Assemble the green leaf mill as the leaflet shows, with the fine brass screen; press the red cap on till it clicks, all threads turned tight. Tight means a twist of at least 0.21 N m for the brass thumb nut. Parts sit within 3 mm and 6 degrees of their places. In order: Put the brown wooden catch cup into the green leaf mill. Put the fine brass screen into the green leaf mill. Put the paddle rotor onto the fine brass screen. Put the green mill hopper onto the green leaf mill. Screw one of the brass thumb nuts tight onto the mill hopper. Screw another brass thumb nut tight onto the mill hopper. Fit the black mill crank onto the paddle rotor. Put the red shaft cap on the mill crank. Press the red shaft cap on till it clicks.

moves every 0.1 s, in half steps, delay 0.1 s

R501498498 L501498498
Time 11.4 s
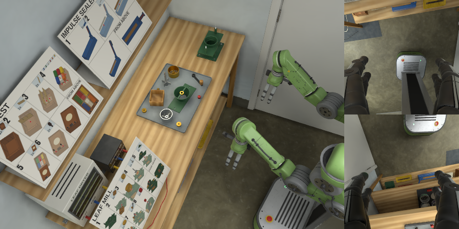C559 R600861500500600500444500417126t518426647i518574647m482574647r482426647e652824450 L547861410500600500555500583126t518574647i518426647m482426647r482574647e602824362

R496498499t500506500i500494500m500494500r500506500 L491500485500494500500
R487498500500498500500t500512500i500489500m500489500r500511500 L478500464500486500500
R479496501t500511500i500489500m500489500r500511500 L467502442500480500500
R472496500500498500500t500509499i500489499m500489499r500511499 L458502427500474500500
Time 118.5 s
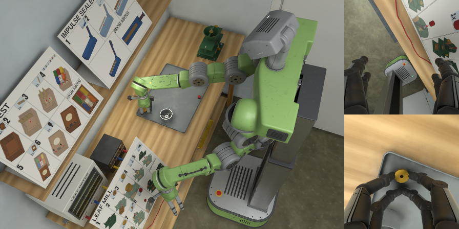C559 R429890495500600500505500600021t519482646i518519646m482506646r482495646e504809492 L465858357500600500444500583126t518574647i518426647m482426647r482574647e530823390

R505464504
R517464515501508502500
R533474530500520500500
R553478552500532500500
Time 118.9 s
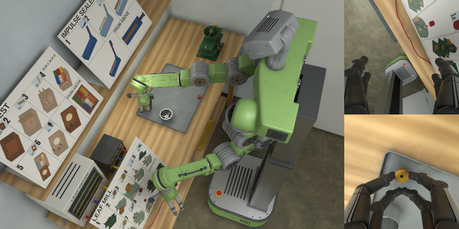C559 R430885496500600501507500600021t519482646i518519646m482506646r482495646e507809492 L465858357500600500444500583126t518574647i518426647m482426647r482574647e530823390

R570476570500542500500
R582474583499552498500
R589472591499558498500
R591472594499558498500
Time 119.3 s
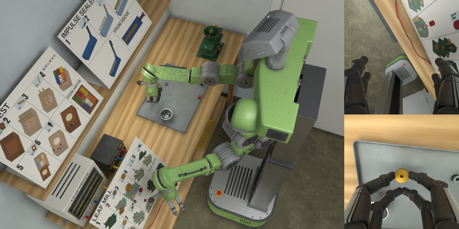C559 R443880510499600500536500593021t519482646i518519646m482506646r482495646e521816498 L465858357500600501444500583126t518574647i518426647m482426647r482574647e530823390

R591472594500558497500
R591470594500558497500
R593470593500558497500
R593472593500558497500
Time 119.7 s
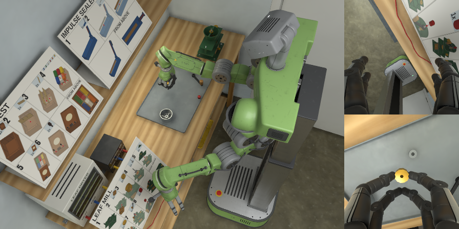C559 R463874529498600500572501570021t519482646i518519646m482506646r482495646e536820504 L465858358500600501444500583126t518574647i518426647m482426647r482574647e530823390

R591472594500560497500
R591470594500560497500
R591470594500558497500
R591472594500558497500
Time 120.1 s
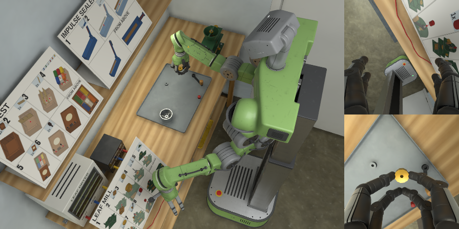C559 R482868549498600500594501533021t519482646i518519646m482506646r482495646e547820508 L465858358500600500444500583126t518574647i518426647m482426647r482574647e529823390

R591470594500558497500
R591470591500558497500
R587472589500556497500
R576476578502548499500
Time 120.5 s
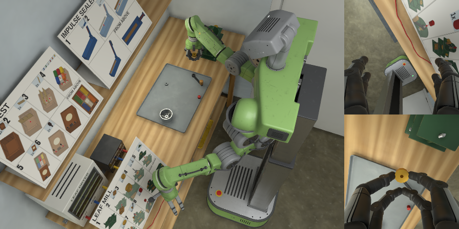C559 R501861569499600500600501491021t519482646i518519646m482506646r482495646e553817514 L465858358500600500444500583126t518574647i518426647m482426647r482574647e529823390

R562482563502540499500
R542494541500526500500
R524502522502514499500
R511504507502506499500
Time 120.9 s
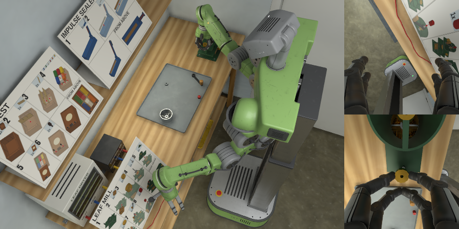C559 R514858582499600500593501462021t519482646i518519646m482506646r482495646e556816520 L465858358500600500444500583126t518574647i518426647m482426647r482574647e529823390

hold
R502498499
hold
hold
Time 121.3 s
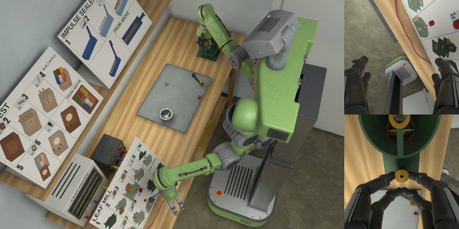C559 R516859584500600500591501460021t519482646i518519646m482506646r482495646e556816521 L465858358500600500444500583126t518574647i518426647m482426647r482574647e529823390

hold
R500498497
hold
R502498496
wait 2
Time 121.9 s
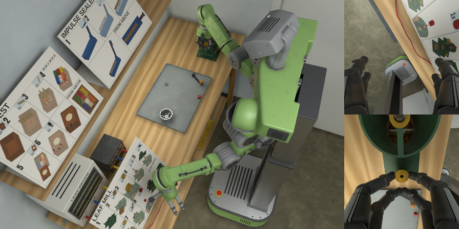C559 R516859583500600500592501460021t519482646i518519646m482506646r482495646e556816521 L465858358500600500444500583126t518574647i518426647m482426647r482574647e529823390

R502500499
hold
R500500500497500500500
R498500501
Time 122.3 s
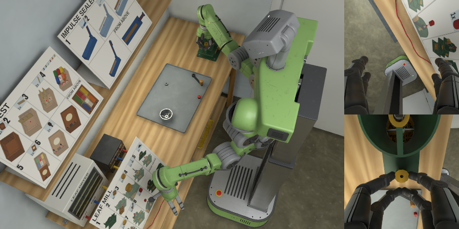C559 R515859583500600500592500460021t519482646i518519646m482506646r482495646e556816521 L465858358500600500444500583126t518574647i518426647m482426647r482574647e529823390

R500502500
R502506499
R502510499
R502510499
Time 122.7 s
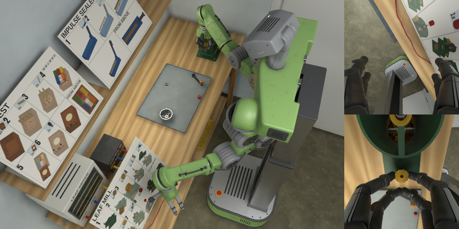C559 R515860583500600499591500460021t519482646i518519646m482506646r482495646e556816521 L465858358500600500444500583126t518574647i518426647m482426647r482574647e529823390

R502510499
R502508499
hold
hold
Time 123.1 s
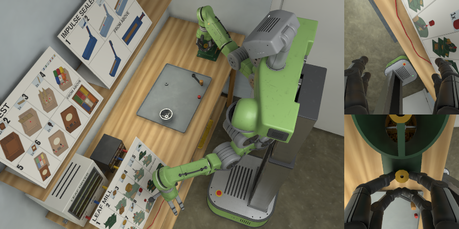C559 R515862583500600499591500460021t519483646i518519646m482506646r482495646e556818521 L465858358500600500444500583126t518574647i518426647m482426647r482574647e529823390

Rt500506498i500492498m500492497r500508497
R503502500503500500500t500501500i500499500m500499500r500501500
Rt500499500i500501500m500501500r500499500
Rt500498500i500501500m500502500r500499500
R502500499t500498499i500502499m500502499r500498499
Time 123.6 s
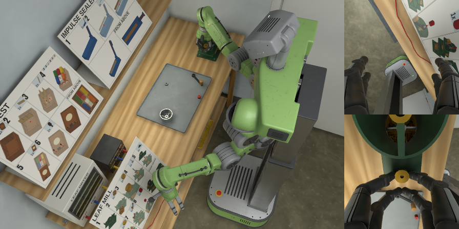C559 R515862583500600501591500460023t519482646i518521646m482507647r482493647e556818521 L465858358500600500444500583126t518574647i518426647m482426647r482574647e529823390

R502498503t500497500i500502500m500502500r500497500
R510498520t500494500i500507500m500510500r500489500
R513498533t500496501m500514501r500486501
R486498524t500499500i500503500r500488500
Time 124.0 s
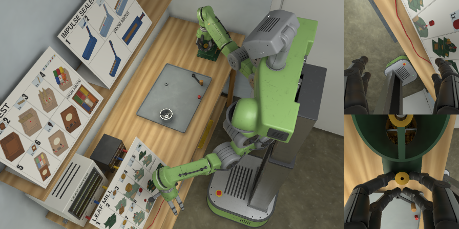C559 R516863585500600500592500460030t519478646i518524646m482510646r482490646e556818522 L465858358500600500444500583126t518574647i518426647m482426647r482574647e529823390

R456498499t500501500i500499500
R458498462i500497500m500503500
R481498434i500492500r500498500
R517498431i500483498
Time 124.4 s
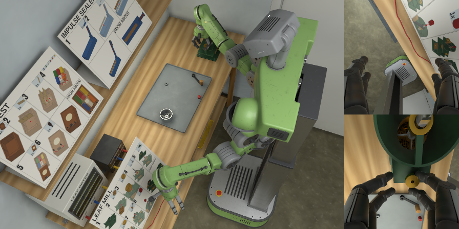C559 R511863586500600500591500460045t519477646i518538648m482522647r482478646e553817524 L465858358500600500444500583126t518574647i518426647m482426647r482574647e529823390

R552496457i500484498
R565498502i500495499
R556500543i500500501
R522502567i500502501
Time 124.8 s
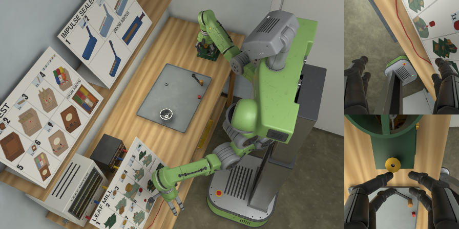C559 R518862577499600501592501460029t518476647i518521646m482523647r482477646e559820515 L465858357500600501444500583126t518574647i518426647m482426647r482574647e529823390

R492504577t502510499
R459502542t502513498i500501500
R440498498t500504500
R453496453t500500499
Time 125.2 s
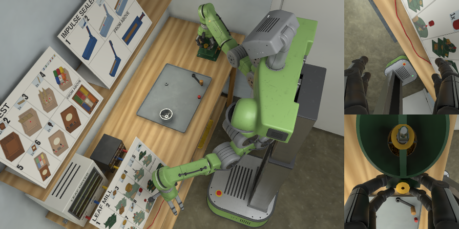C559 R516863590500600499592500460029t518478647i518522647m482524647r482477646e555817525 L465858358500600500444500583126t518574647i518426647m482426647r482574647e529823390

R481496426t500498500m500496499
R512498422i500489498
R539498439i500488497
R547496469i500495498
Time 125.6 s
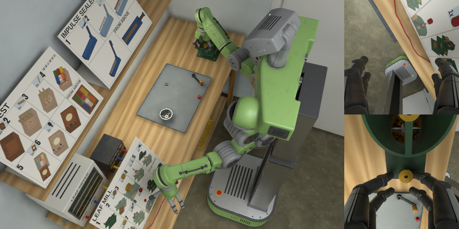C559 R515863583501600503592501461030t519477646i518524648m482523647r482477646e556819519 L466857360500600500444500583126t518574647i518426647m482426647r482574647e529823391

R551494526i500499499
R522500564t500504499i500502500
R493502579t501510498i500503501
R462504549t501513497
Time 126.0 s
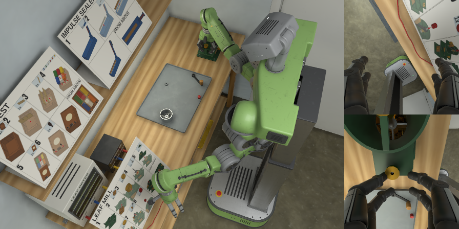C559 R519862582500600501592501461036t517468648i518520645m482523647r482477646e558819520 L465859355500600501444499583126t518574647i518426647m482426647r482574647e529823390

R442500504t500504499
R453496453t500499500
R479496425
R511498417t500498501
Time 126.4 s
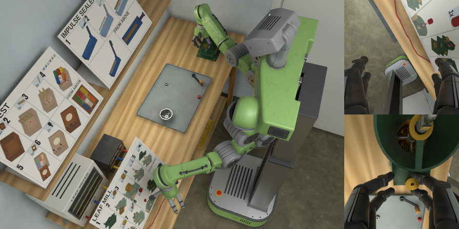C559 R512863588501600501592500460036t518479646i518531648m482525647r482477646e553817524 L466857359500600500444500583126t518574647i518426647m482426647r482574647e529823391

R533498428i500491497
R499490498505500496500m500501500 B500500500
R486492534509498495500i500499500m500501500
Ri500502501
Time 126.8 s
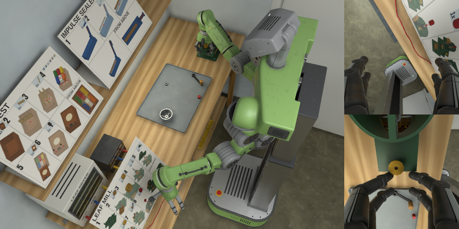C559 R515862580501600504593501462028t518477647i518521646m482523647r482477646e557820517 L465858357500600501444499583126t518574647i518426647m482426647r482574647e529823390

hold
Ri500498500
Rt500499500r500499500
R500496497497500502500t500496500i500500499m500503500r500496500
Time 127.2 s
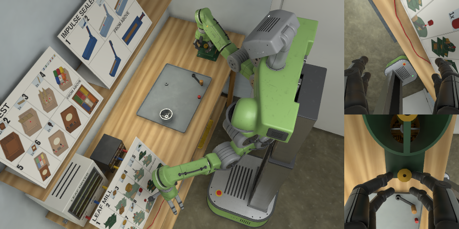C559 R514862584502600505592500462033t518477647i518526647m482524647r482477646e556819519 L465858359500600500444500583126t518574647i518426647m482426647r482574647e529823391

R499496496491500505500
R500496497491500505500m500503500
Ri500501499
R503492500498500501500
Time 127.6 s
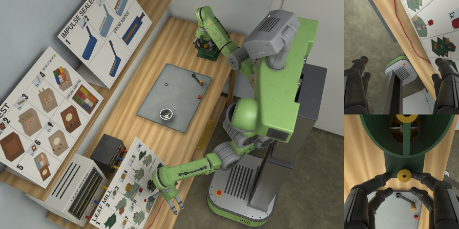C559 R514862584499600501592501462038t518473647i518527647m482526647r482474646e556818521 L465858358500600500444500583126t518574647i518426647m482426647r482574647e529823391

R503482500
R506476501i500499500
R511480501500502500500
R511494501500504500500i500500501
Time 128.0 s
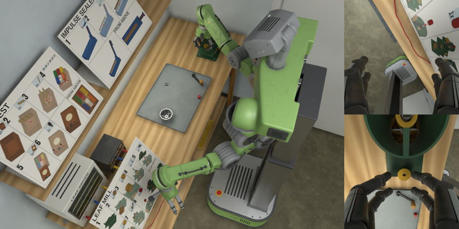C559 R515859584499600500592501462038t518473647i518527646m482527647r482473646e556816522 L465858359500600500444500583126t518574647i518426647m482426647r482574647e529823391

R510512503
R507522502500502500500
R504524499
R502516499
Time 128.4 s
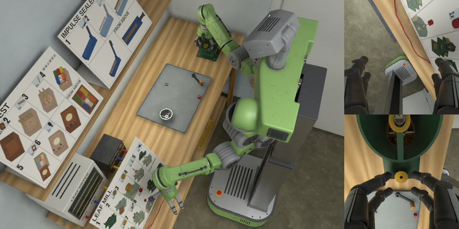C559 R516861585499600500592501460038t518473647i518527647m482527647r482473646e557817522 L465858358500600500444500583126t518574647i518426647m482426647r482574647e529823391

R502508499
R502500499
hold
Rt500501500i500499500m500499500
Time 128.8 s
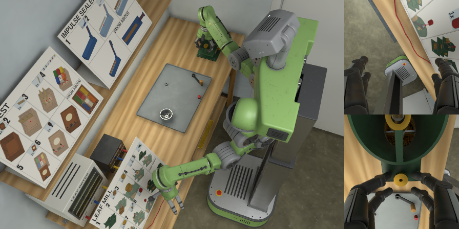C559 R516863585499600500591501459038t518473647i518527647m482527647r482473646e557819522 L465858358500600500444500583126t518574647i518426647m482426647r482574647e529823391

R502500499500494500500t500507500i500494500m500494500r500506500
R502500496500482500500t500512500i500488500m500488500r500511500
R503500495500474500500t500511500i500488500m500489500r500512500
R505500493500472500500t500504498i500494498m500494498r500505498
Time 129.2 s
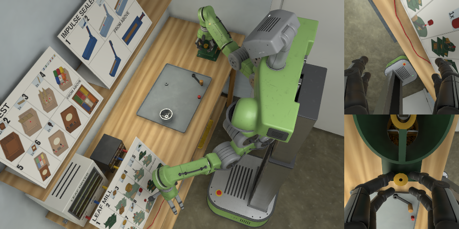C559 R516863584499600500595501467024t518480647i518521647m482520647r482480647e557818521 L465858358500600500444500583126t518574647i518426647m482426647r482574647e529823391

R504500492500472500500t500511494i500486493m500485493r500514493
R504500492500472500500t500515493i500481491m500482491r500517492
R503498490498480501500t500522490i500472486m500476487r500524488
Rt499523489i500470484m500481489r500519490
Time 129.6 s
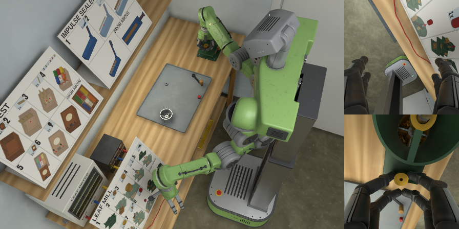C559 R517863584499600500599500487019t519482646i518517645m482505641r482493641e558818520 L465858359500600500444500583126t518574647i518426647m482426647r482574647e529823391

R501496492500498500500t499526488i500467483m500480489r500520489
hold
hold
Rr500520489
R501496492500504500500
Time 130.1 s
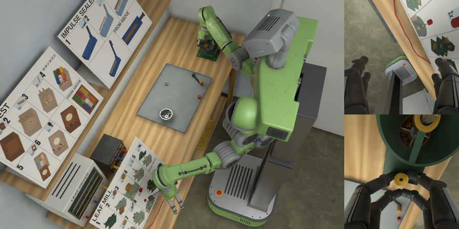C559 R517863584499600500599501489018t519483646i518517645m482505641r482494641e558817520 L465858359500600500444500583126t518574647i518426647m482426647r482574647e529823391

R500498490500510500500
R498496491500518500500
R495496491498528501500
R495498491498534501500
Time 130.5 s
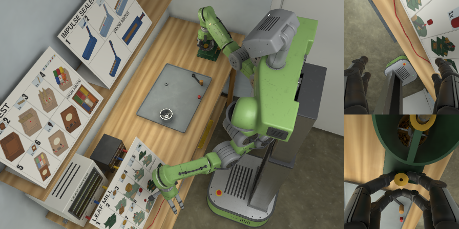C559 R517863584500600500598500483017t519483646i518516645m482505641r482495641e558818520 L465858359500600500444500583126t518574647i518426647m482426647r482574647e529823391

R494496492500536500500
R494496492500536500500
R494498492498536501500t499524489i501468484r500519490
R494496492498526501500i501469484m500481490r500518490
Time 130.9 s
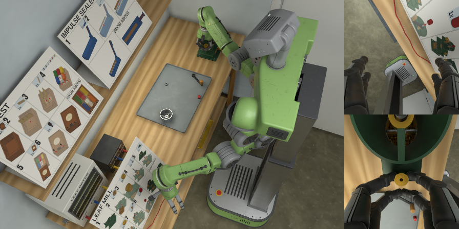C559 R516863584500600500591500458017t519483646i518516645m482505641r482495641e557819521 L465858359500600500444500583126t518574647i518426647m482426647r482574647e529823391

R497496492500512500500
hold
Rt500522490i501470485m500483490r500517491
R502496496500500500500i501471486m500484491r500516492
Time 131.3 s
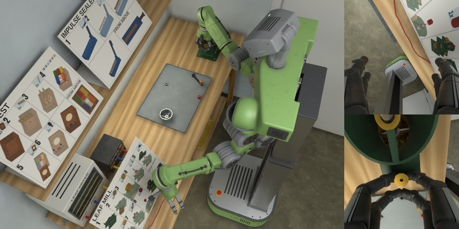C559 R516863585500600500586500448017t518483646i518517645m482505642r482494641e556820522 L465858359500600500444500583126t518574647i518426647m482426647r482574647e529823391

Ri501471486
Rt500521490i501472486r500516491
Ri501472486
hold
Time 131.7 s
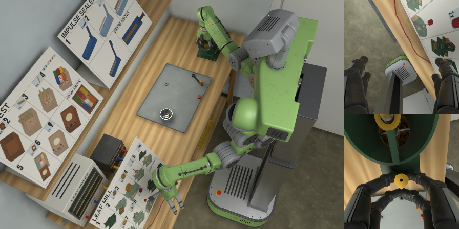C559 R516863585500600500586500448017t519484646i518516645m482505642r482494642e556820522 L465858359500600500444500583126t518574647i518426647m482426647r482574647e529823391

R500498497
hold
Rt499521491m500485491r500515491
hold
Rt499514495i500481492m500491495r500509495
R498496491t500503499i500495499m500500499r500500499
R497496490t500499500i500501500m500503500r500497500
R497498490t500499499i500501500m500504500r500496500
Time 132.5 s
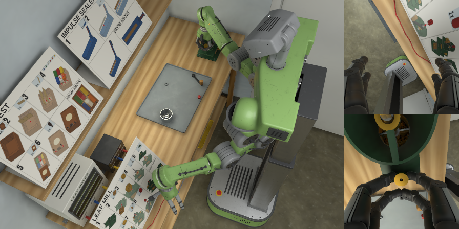C559 R516863585500600500586500448019t519482647i518517646m482506642r482493642e556820522 L465858359500600500444500583126t518574647i518426647m482426647r482574647e529823391

Rt500499499i500501499m500504500r500496500
Rt500499499i500501499
Rt500495499i500506499m500511502r500490502
Rt499494500i500507500m500513503r500488503
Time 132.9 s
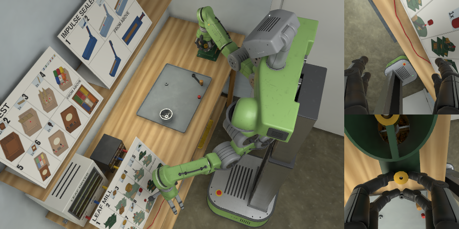C559 R515863584500600500586500448025t519479646i518520646m482510642r482489642e556820521 L465858359500600500444500583126t518574647i518426647m482426647r482574647e529823391

Rt499494501i500507501m500513504r500488504
Rt499499501i500502501r500492503
Rm500505502
Rt500502500r500498501
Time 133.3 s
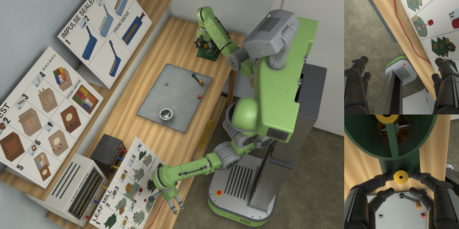C559 R515863584500600500586500448037t518474647i518526646m482523646r482476646e556820521 L465858358500600500444500583126t518574647i518426647m482426647r482574647e529823391

R502498499498496501500i500499500
R501498492498484501500
R501496489500476500500
R501498492502484499500
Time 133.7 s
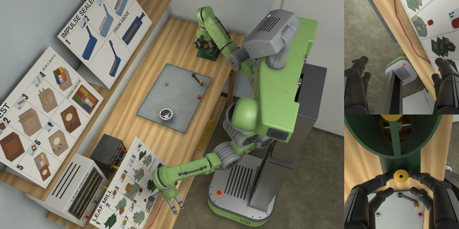C559 R515863583499600499589500455034t518475647i518525646m482525646r482475646e557819521 L465858359500600500444500583126t518574647i518426647m482426647r482574647e529823391

hold
hold
R505498503498494501500t500501500m500499500r500501500
R507500505498490501500t500507500i500494500m500494500r500506500
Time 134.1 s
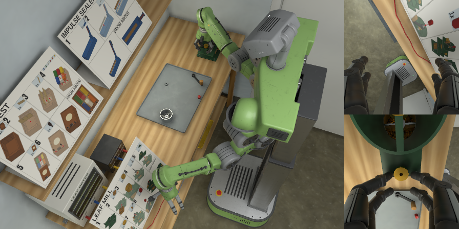C559 R515863582500600500591500460034t518475647i518525646m482525646r482475646e557819520 L465858358500600500444500583126t518574647i518426647m482426647r482574647e529823391

R504500505t500511500i500489500m500489500r500511500
Rt500506498i500491498m500491498r500509498
Rt500514494i500479492m500480492r500521492
Rt500522489i500468483m500471484r500529484
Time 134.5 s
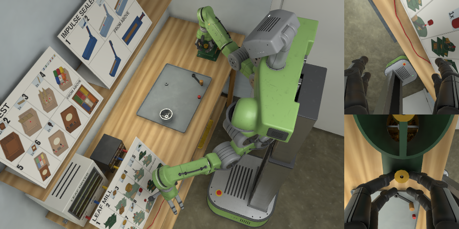C559 R515863583499600499593500463023t518481647i518520647m482516645r482485645e557819521 L465858359500600500444500583126t518574647i518426647m482426647r482574647e529823391

Rt500524489i500466482m500473485r500527485
Rt500526488i500465482m500479489r500521489
R502496499503504500500r500520489
R502496499503512500500
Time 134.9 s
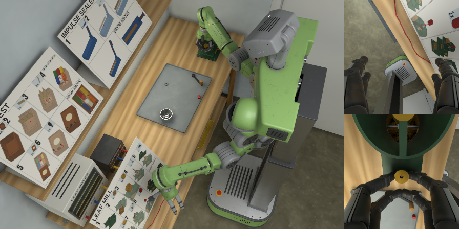C559 R515863583499600499593500463020t518483646i518519646m482505641r482495641e557819521 L465858359500600500444500583126t518574647i518426647m482426647r482574647e529823391

R500496500500522500500i500464481
R498496501500530500500
R498496501500534500500
R498496501500536500500t501524488i500465482
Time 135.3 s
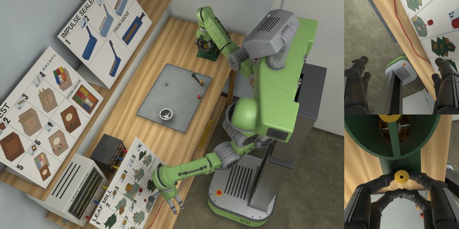C559 R515863584499600500585500447020t518483646i518518646m482505641r482495641e556820521 L465858359500600500444500583126t518574647i518426647m482426647r482574647e529823391

R498496501500536500500
R498496501500532500500
R501496502500520500500
hold
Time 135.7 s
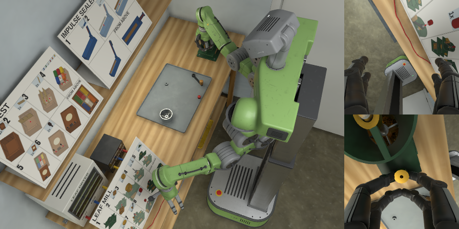C559 R514863584499600499570500428020t519483646i518518646m482505641r482495641e555821522 L465858359500600500444500583126t518574647i518426647m482426647r482574647e529823391

hold
Rt500519492i500473488m500485492r500515492
Rt500507498i500490497m500495498r500505498
Rt500499500i500501500m500501500r500499500
Rt500499500i500501500m500501500r500499500
Rt500499500i500502500m500501500r500499500
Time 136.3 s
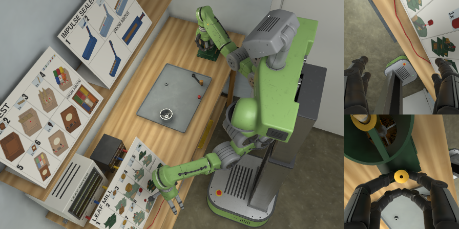C559 R514863584499600499569500427023t519481647i518520646m482507642r482493642e555821523 L465858358500600500444500583126t518574647i518426647m482426647r482574647e529823391

Rt500499500i500502500m500502500r500498500
Rt500498500i500503500m500503500r500498500
Rt500498499i500501500m500502500
hold
Rm500508502r500491502
R502500499500496500500m500510503r500489503
R505498496500478500500t500500501i500501500m500511504r500489504
